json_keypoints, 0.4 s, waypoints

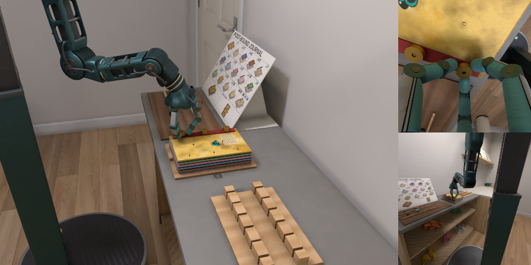R 352 -254 77, 0 0 -100, -92 39 0, 25, tips 0 -21 151, 17 10 151, -19 11 152. Base. Camera -73 -1148 630, 42 76 -49, 88 -48 0
{"arm": {"points": [352.1, -253.5, 197.1, 372.4, -262.7, 77.1, 331.2, -245.0, 77.1], "thumb": [0.0, -21.1, 151.3], "index": [17.0, 9.8, 151.1], "middle": [-18.6, 10.7, 152.1]}, "base": [0.0, 0.0, 0.000]}

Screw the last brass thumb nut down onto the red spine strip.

{"arm": {"points": [353.4, -253.0, 196.7, 371.8, -242.5, 76.6, 334.1, -264.4, 76.9], "thumb": [0.0, -20.4, 152.2], "index": [16.4, 9.6, 152.1], "middle": [-17.7, 10.6, 152.2]}, "base": [-0.1, 0.0, -0.001]}
